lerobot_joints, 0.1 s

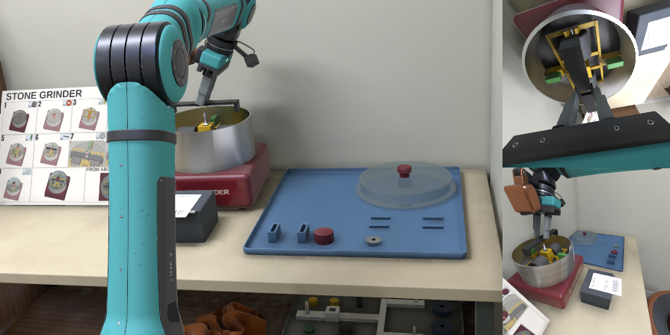R joints 23 17 77 26 87 -91, 811 -206 1000, 17 40 -90, -92 39 0, 29. Camera -726 -94 1369, 93 -12 -34, -17 -98 -11
{"j1.pos": 22.5, "j2.pos": 17.0, "j3.pos": 76.5, "j4.pos": 25.7, "j5.pos": 86.6, "j6.pos": -91.2, "grip.pos": 26}

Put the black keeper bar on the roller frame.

{"j1.pos": 22.3, "j2.pos": 17.2, "j3.pos": 77.6, "j4.pos": 25.6, "j5.pos": 85.5, "j6.pos": -92.1, "grip.pos": 1}
